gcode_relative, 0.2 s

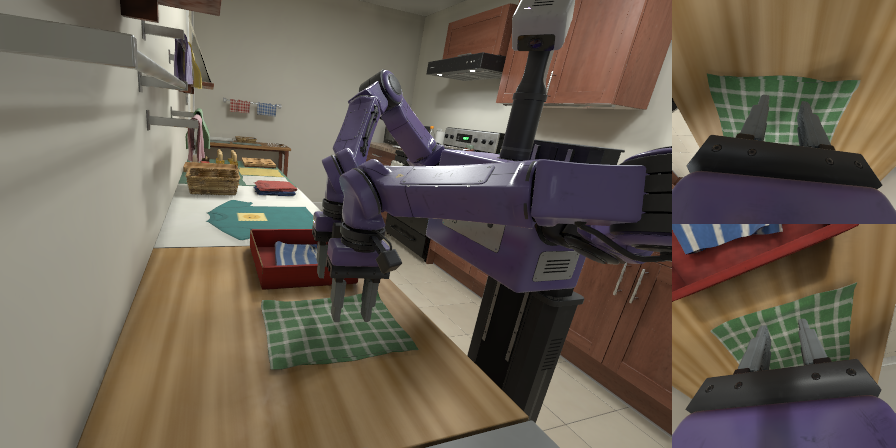R 451 -7 80, -1 1 -100, -99 12 1, 40. L 471 154 82, 1 0 -100, 99 -13 1, 41. Base. Camera 690 623 393, -33 -90 -30, -94 31 11

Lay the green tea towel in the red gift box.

T1 G91 G1 X5.2 Y1.7 Z-5.5 A-0.7 B0.2 C3.4 S40.4
T2 G91 G1 X-5.7 Y1.9 Z-5.4 A0.0 B-0.2 C3.5 S41.3
